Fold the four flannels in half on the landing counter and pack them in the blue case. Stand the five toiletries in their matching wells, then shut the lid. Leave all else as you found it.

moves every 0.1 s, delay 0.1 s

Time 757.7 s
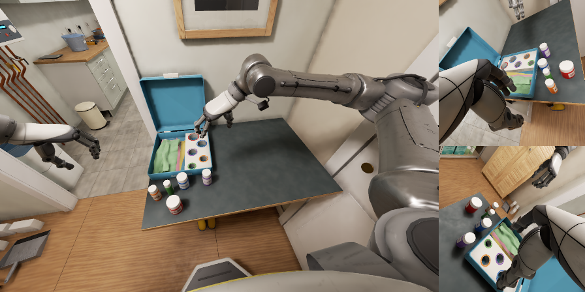C547 R494589353492597523406500466095t510496634i525605637m507608635r490543572e605546329 L393588318500600500429500429048t513481634i525417635m507417635r489417631e346524220 E488546

R485507474t501503500i500496498m500495500
R482509471500501500500t500502500i500499499m500495500
R481512470500502501500t500501500i500497500
R480513470t500503500i500498500m500499500
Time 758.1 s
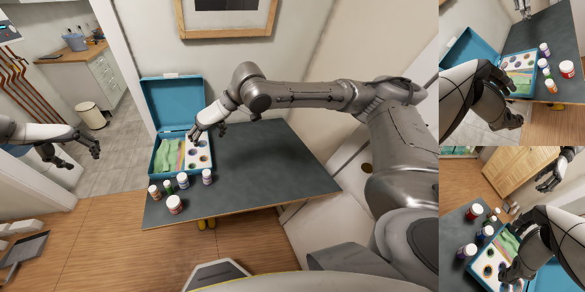C547 R487592343493597523405501468080t511504634i525600635m507599635r490543571e601548332 L393588318500600500429500429048t513481634i525417635m507417635r489417631e346524220 E488546

R480515471500501500500t500499500i500499500m500499500
R480515473500501500500t500501500i500499500m500499500
R480516473500501501500t500509500i500495500m500495500r500500498
R481517475500501501500t500499500i500499500m500499500r499500500
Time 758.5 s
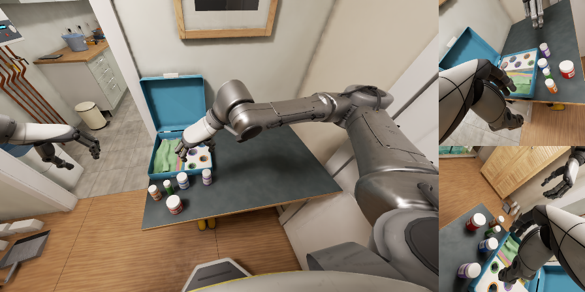C547 R478598331493597523405500470077t511505634i525598635m507597635r490543571e592556337 L393588318500600500429500429048t513481634i525417635m507417635r489417631e346524220 E488546

R481518477500501500500t500498500m500501500
R482520478500501500500i500501500r500500501
R482521479
R482523480
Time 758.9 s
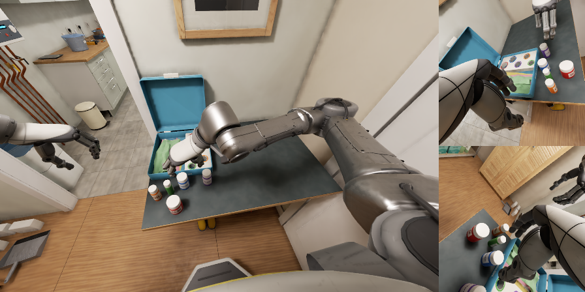C547 R469607321494597523404500472074t511506634i525597635m507596635r489543571e580567339 L393588318500600500429500429048t513481634i525417635m507417635r489417631e346524220 E488546

R482525481
R482527482500501501500
R483527484
R485525486
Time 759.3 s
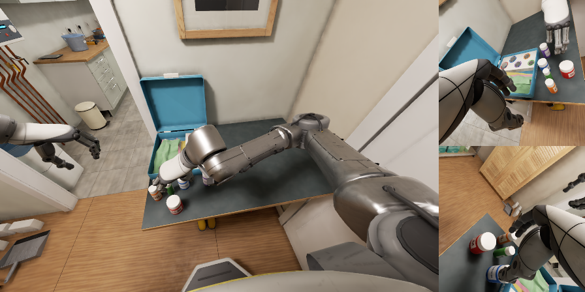C547 R460618313494597523404500473075t511506634i525596635m507596635r489543571e569580339 L393588318500600500429500429048t513481634i525417635m507417635r489417631e346524220 E488546

R488522489501500500500
R491516492
R495510495
R499504497
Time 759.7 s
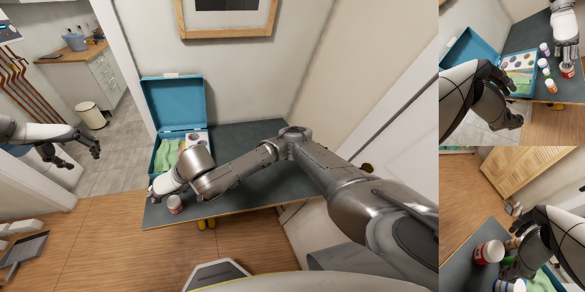C547 R454628308494597523404500473075t511506634i525596635m507596635r489543571e562590336 L393588318500600500429500429048t513481634i525417635m507417635r489417631e346524220 E488546

hold
hold
R501502500
R501506500
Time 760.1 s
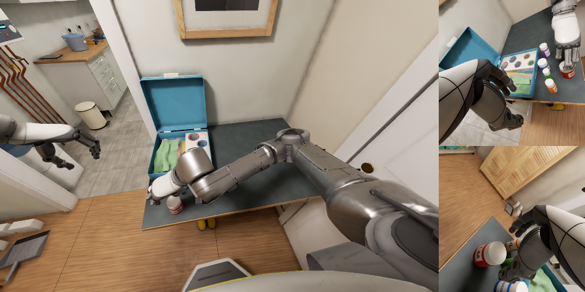C547 R453629308494597524404500473075t511506634i525596635m507596635r489543571e561591336 L393588318500600500429500429048t513481634i525417635m507417635r489417631e346524220 E488546

R501510499
R500512499
R500515499
R500517499500501501500
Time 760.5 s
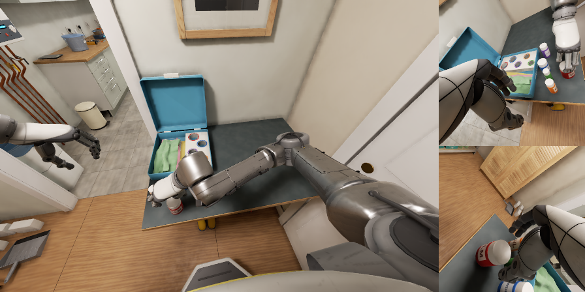C547 R453634308494597523404500473075t511506634i525596635m507596635r489543571e562594334 L393588318500600500429500429048t513481634i525417635m507417635r489417631e346524220 E488546

R500516499
R501514499
R501510500500500500500
R501507500
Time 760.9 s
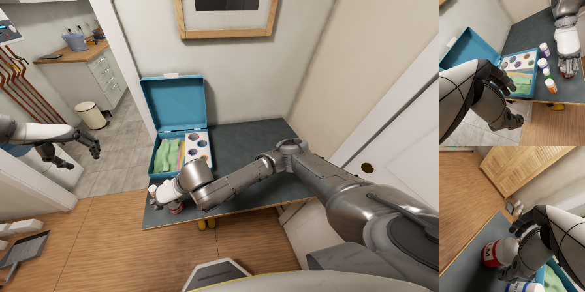C547 R453641308493597523403500474075t511506634i525596635m507596635r489543571e563599331 L393588318500600500429500429048t513481634i525417635m507417635r489417631e346524220 E488546

hold
hold
hold
Rt500502500i500496500m500497500
Rt501504500i500495500m500495500
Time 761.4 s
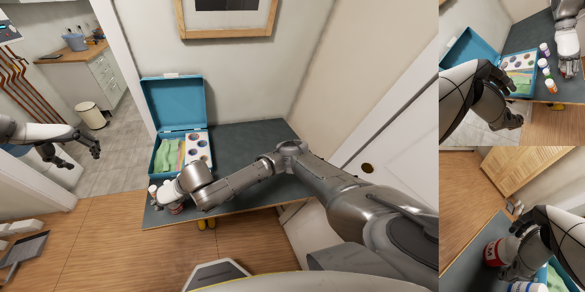C547 R453643308494597523403500474074t511506634i525596635m507596635r489543571e563600331 L393588318500600500429500429048t513481634i525417635m507417635r489417631e346524220 E488546

Ri500495500m500495500
Rt501504500i500495500m500495500
Rt501504500i500495500m500495500
Ri500495500m500495500
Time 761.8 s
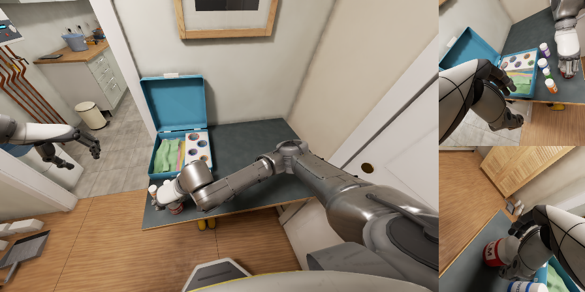C547 R453643308494597523403500474063t512510634i525589635m506590635r489543571e563600331 L393588318500600500429500429048t513481634i525417635m507417635r489417631e346524220 E488546

Rt501504500i500495500m500495500
Rt501504500i500495500m500495500
Rt501504500i500495500m500495500
Rt501504500i500495500m500495500
